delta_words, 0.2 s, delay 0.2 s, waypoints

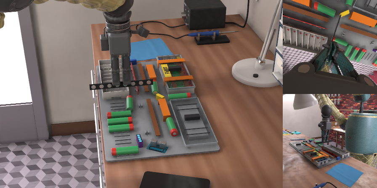R -69 631 1149, 1 100 0, 12 0 -99, 3. Camera 713, -1 51 86, 100 2 0

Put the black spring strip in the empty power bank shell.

R left 26 down 1 away 41 ccw 37 close 3
